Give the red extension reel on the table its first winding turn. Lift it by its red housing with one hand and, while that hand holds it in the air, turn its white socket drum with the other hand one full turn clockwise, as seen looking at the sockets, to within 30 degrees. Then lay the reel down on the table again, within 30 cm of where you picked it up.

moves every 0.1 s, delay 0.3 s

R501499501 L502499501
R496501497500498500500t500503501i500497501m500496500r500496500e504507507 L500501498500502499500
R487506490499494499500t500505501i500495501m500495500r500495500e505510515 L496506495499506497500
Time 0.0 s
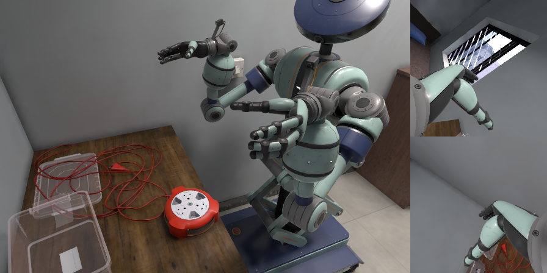C534 R474576486447509416417512554096t515488623i521606624m504606625r487607622e512648525 L517560349401496483483505598096t515512623i521394624m504394625r487393622e570644376

R478511481498489498500m500495500r500495500e508514514 L493512492497510496500
R470517474498485498500t500504500i500495500m500495500r500495500e512517507 L491518490495513495500
R469521470499483499500t500502500i500499500m500499500r500496500e513516502 L492521490494514494500
R472524469499482499500t500513502i500493501m500497500 L494524491493515495500
R477525469500482500500t500502500i500498500 L495525494492515496500
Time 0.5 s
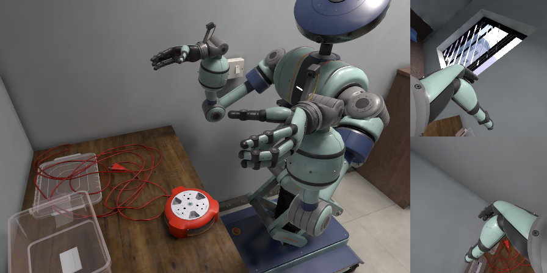C534 R464581478460509409410515541092t515493624i521600625m504600625r488600622e514653530 L513565346400502497497510599096t515512623i521394624m504394625r487393622e576648374

R481527469501483501500t500507501i500496501 L496525496491514497500
R485529469502483501500t500514500i500492501m500495500 L498526497490514498500
R490531470502483502500t500497499i500502499m500499500 L499528498490514498500
R496533470503483503500i500504499 L500528499490513498500
R500535470504483504500t500489499m500502500 L500528501490513499500
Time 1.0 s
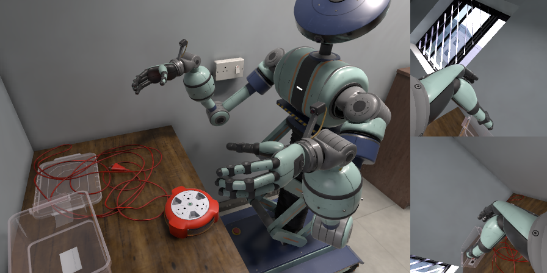C534 R453596460493511401402515509076t515504625i521593627m504597625r488598622e518657530 L510579344403511523525526593096t515512623i521394624m504394625r487393622e592657371

R504536470504484504500e499500500 L501529502489513500500
R509538471504484505500e496497507 L502529502489513501500
R512539473505485505500e497497505 L503530503489513501500
R515539476505487505500 L503530504488513501500
R518540476505487506500 L504531505488513501500
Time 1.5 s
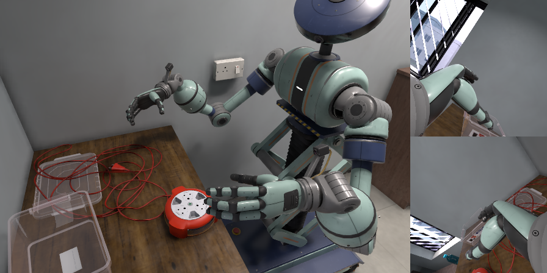C534 R454616443524519405403509478085t515497624i521597626m504597625r488598622e519659532 L510596345412519543547543577096t515512623i521394624m504394625r487393622e609662370

R519540477505488506500 L504531506488512502500
R520540480505490505500 L504530506489511502500
R521542482505491505500e502502499 L504529506490511502500
R519540485504493505500e501501501 L504525506492509502500
R515537489503495504500 L503522505494506502500
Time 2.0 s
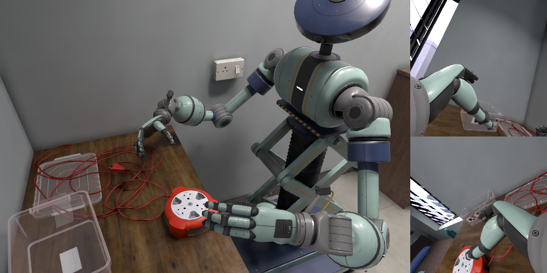C534 R462637432541530414409503458085t515497624i521597626m504597625r488598622e522661531 L511612347421527555559558556096t515512623i521394624m504394625r487393622e616664371

R512531491 L503514503496503501500
R509526494501499501500 L502506501
R505515497
R503505499 L501499501
hold
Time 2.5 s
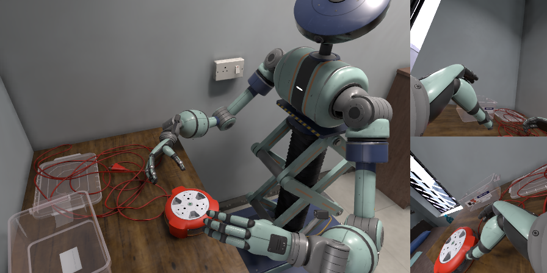C534 R470659425548537420414500449085t515497624i521597625m504597625r488598622e527666531 L513624349427532561563565542096t515512623i521394624m504394625r487393622e616667375

hold
hold
R501499501
hold
L503498501
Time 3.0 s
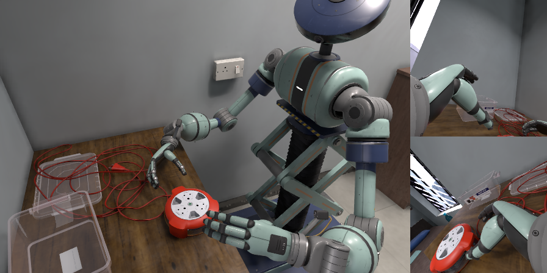C534 R471660424548537420414500449085t515497624i521597626m504597625r488598622e527666531 L513624349427532561564565542096t515512623i521394624m504394625r487393622e616667375

hold
hold
hold
R507505495e496496496
R512512490e496496497
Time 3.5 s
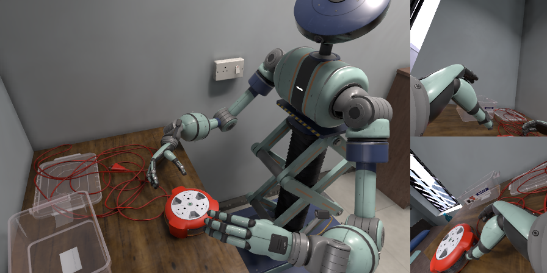C534 R471660424548537420414500449085t515497624i521597626m504597625r488598622e527666531 L513624350427532561564565542096t515512623i521394624m504394625r487393622e617667375

R514515487e499498494
R513513487e499499491
R511509488500499500500e497497491
R508505491e495496492
R505502496e496496493
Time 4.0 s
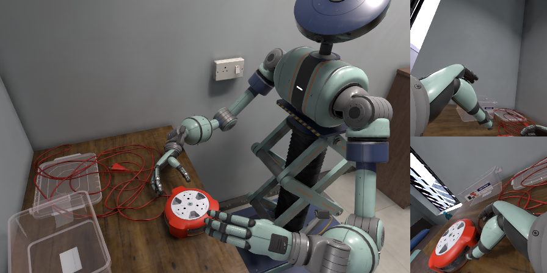C534 R476667419548537421414500449085t515497624i521597626m504597625r488598622e528666532 L513624350427532561564565542096t515512623i521394624m504394625r487393622e617667375

hold
hold
hold
Rr500499500
hold
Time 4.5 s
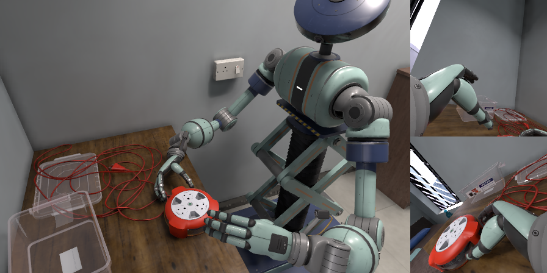C534 R478668416548537421415500448085t515497624i521597626m504597625r488598622e527666531 L513623350427532561564565542096t515512623i521394624m504394625r487393622e616667375

R502498501
R503498501
hold
hold
hold
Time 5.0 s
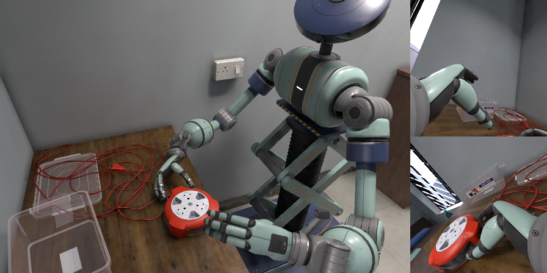C534 R478668416548537421415500448085t515497624i521597626m504597625r488597622e527666532 L513624350427532561564565542096t515512623i521394624m504394625r487393622e617667375

R502499500t500504500i500497500m500496500r500496500
R502499499t500507500i500493500m500493500r500493500
Rt500510500i500491500m500490500r500490500
Rt500510500i500490500m500490500r500489500
Rt500511500i500490500m500489500r500489500
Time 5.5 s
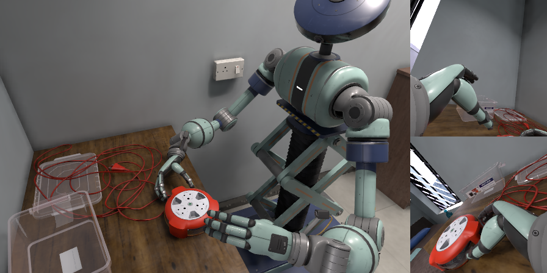C534 R478668416548537421415500448078t515500624i521594626m504593625r488594621e527666531 L513624350427532561564565542096t515512623i521394624m504394625r487393622e617667375

Rt500511500i500489500m500489500r500488500
Rt500510500i500489500m500489500r500489500
Rt500498500i500488500m500501500r500489500
Rt500503499i500499499m500499499r500495500 Lt517491502i501493497m500497500
Rt500506499i500500499m500498499 Lt548461497i502480490m500484497r499493498
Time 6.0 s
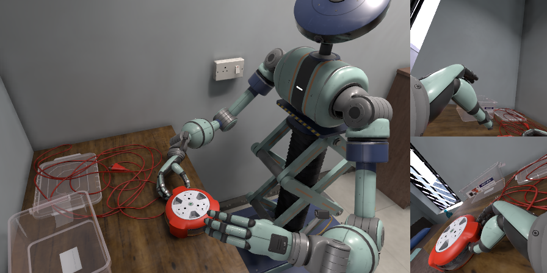C534 R478668416548537421415500448053t515511625i521580626m504579626r488579622e527666531 L513624350427532561564565542096t515512623i521394624m504394625r487393622e617667375

Lt559431479i504471482m500471491r498479491
Lt537412459i505469476m500463482r496474486
Rr500497499 Lt499421455i504481482m500471481r496473481
Lt481451470i502491490m501485488
Lt483479488i500497496m501494494r499494495
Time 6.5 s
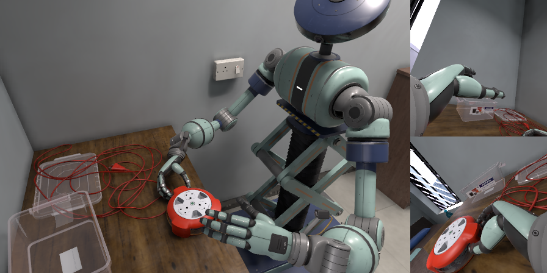C534 R478668416548537421415500448053t515510624i521578625m504579625r487577622e527666531 L513624350427532561564565542077t572463614i524371612m504371620r486379616e617667375

Lt492496500i497508507m500506505r500502502
Lt495512509i491537524m499542521r501522515
Lt488527513i492569525m500589507r504573513
Lt477540508i495576512m502594469r506594477
Lt468542495i499550501m502560450r506571451
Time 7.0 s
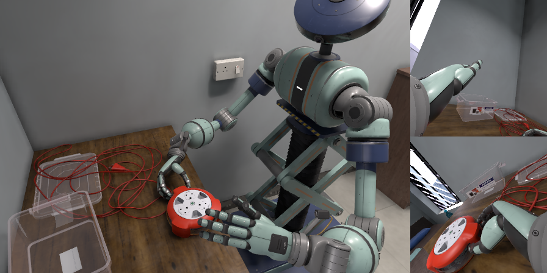C534 R478668416548537421415500448053t515510624i521578625m504579625r487577622e527666531 L513624349427532561564565542025t560400577i524366607m504353608r483361604e617667375

Lt477531493i500523497m502520463r503528456
hold
Lt495506498i500504499m500501496r500501493
Rt500511499i500497500m500496499r500496500 Lt496503498i500505498r500500495
Rt501527496i500488498m500492498
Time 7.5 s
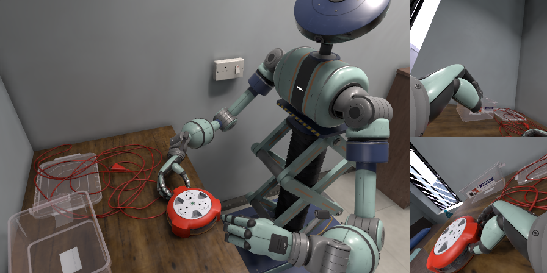C534 R478668416548537421415500448053t515510624i521578625m504579625r487577622e527666531 L513624349427532561564565542000t526451582i517446626m506456576r490460572e617667375

Rt503541490i500480496m500487497 Li500502499
Rt503543488i499479495m500486497r501494499
hold
Ri499478495m500485496r500496499
Rt504541488i500478495
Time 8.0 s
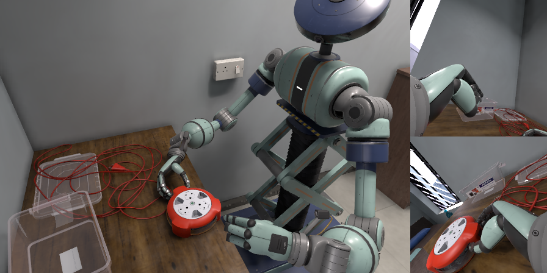C534 R478668416548537421415500448049t515513624i521577625m504579625r487577622e527666531 L513624350427532561564565542000t521456580i517452624m506457574r490460566e617667375

hold
Rr500496500
hold
hold
hold
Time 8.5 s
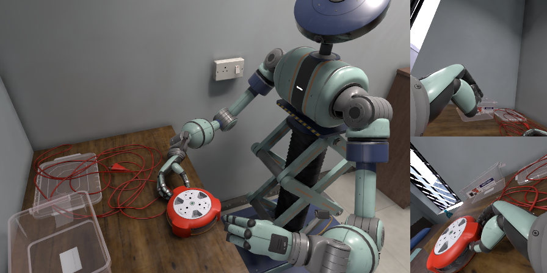C534 R478668416548537421415500448049t515514624i521577625m504579626r487577622e528666531 L513624349427532561564565542000t521456580i517452624m506457574r490460566e617667375

hold
hold
hold
R502493500504500502500 L499501504
R502486499507500504500 L496502508
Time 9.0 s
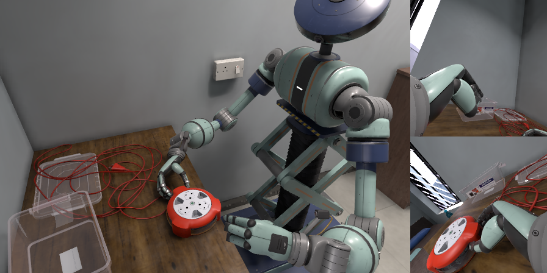C534 R478668416548537421415500448049t515514624i521577625m504579626r487577622e527666531 L513624350427532561564565542000t521456580i517452624m506457574r490460566e617667375

R503478497510500506500 L494504513
R504473496513500508500 L493505515
R505472495514500508500 L492506516
R505474493513500508500 L492506516
R506475491513499509500 L491506516
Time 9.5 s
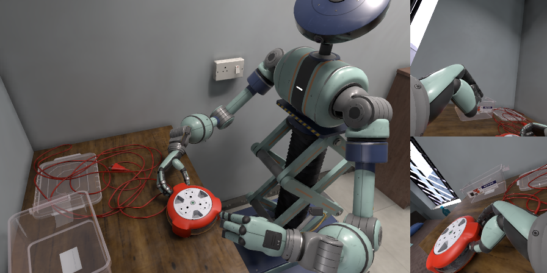C534 R478663415545550426415500448049t515514624i521577625m504579626r487576622e524663531 L511625353427532561564565542000t521456580i517452624m506457574r490460566e616668376

R506476491514499509500r501496499 L491507516
R506475491514500508500r501494498 L492507516
R506473490514500508500r501492498 L493508516
R506468491514500509500r501491497 L493508515
R507461491514499509500r501489497 L493509515
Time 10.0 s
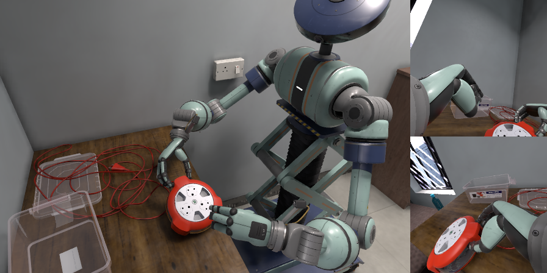C534 R480649411534576444414500448049t516514624i521577625m504579626r488575622e512648522 L505630363427532561564565542000t521456580i517452624m506457574r490460566e614672382

R506458492513499508500t502541488r501488498 L493510515
R506459493513500508500 L493510514
R505465494512500508500 L493510514
R504472496510500507500 L494511513
R503481498508500505500 L495510512
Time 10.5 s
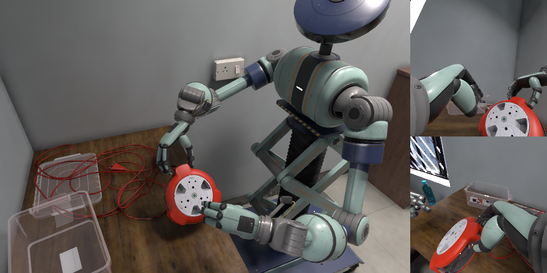C534 R482631407520592467414501449049t517514624i521577625m503578625r488574622e505627508 L500635371427532561564565542000t521456580i517452624m506457574r490460566e613675387

R502488499506500504500 L495509511
R502494500 L496508508
R502497501 L498506506
R502498501500500500500 L500503504
hold
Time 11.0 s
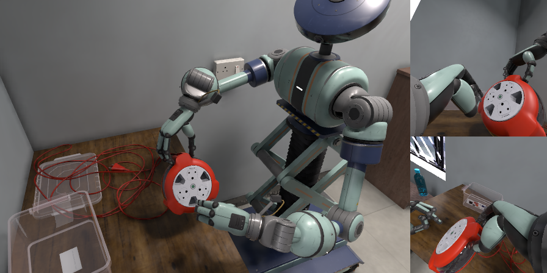C534 R482622406512597481414500449049t517514624i521577625m503578625r488573622e505615501 L496641376427532561564565542000t521456580i517452624m506457574r490460566e612677392

hold
hold
hold
L499507507503502500500
L497516514506503500500
L495516516
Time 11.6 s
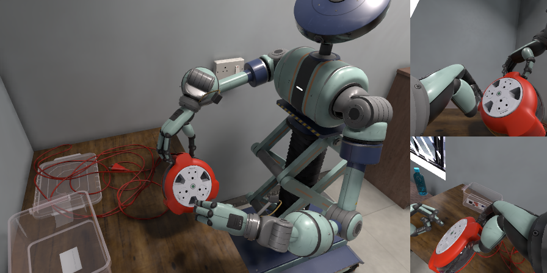C534 R482623406512598481414500449049t517514624i521577625m503578625r488573622e505615500 L496642377427532561564565542000t521456580i517452624m506457574r490460566e612678393

L495509514502500500500
L495506512
L496504509
L496501504
L494497500
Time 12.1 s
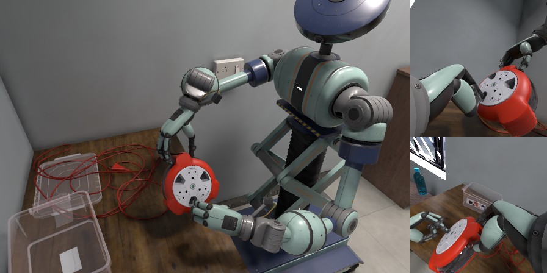C534 R482623406512597481414500449049t517514624i521577625m503578625r488573622e505615500 L493649384429529564565562544000t521456580i517452624m506457574r490460566e611680399

L491494498
L489492498i499495502
R502498501 L489490499i499495502
L489488500i499497501
L491487502i500499500
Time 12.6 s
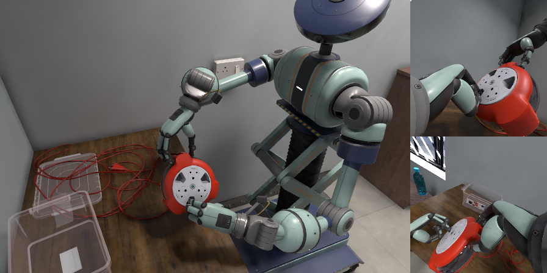C534 R482622406511598481414500449049t518514624i521577625m503578625r488573622e505615501 L490649385429529564565562544000t521456580i517453624m506457574r490460566e608679399

L493486504i500499500e481494498
L494485505i499497501e482495499
L496485507i499496502
L499484508
L501484509
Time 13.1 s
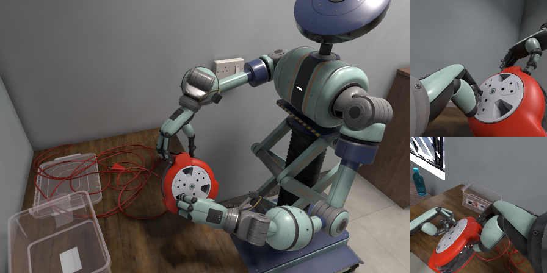C534 R482622406511598481414500449049t519514624i521577625m503578625r488573622e505615501 L483643385429529564565562544000t521456580i518454623m506457574r490460566e601677396

L502487508i500500499
L503490507
L503494505i500501499
Li500499501
Li500501500
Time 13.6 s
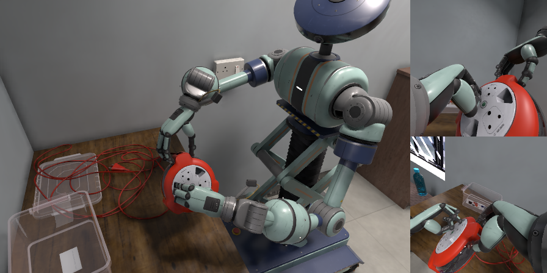C534 R482622406511597481414500449049t518513624i521577625m503578625r488573622e505615501 L482636389429529564565562544000t521456580i517453624m506457574r490460566e599676396

Li500502500
Li501504499
Li501505498
Li501503498
Li500501499
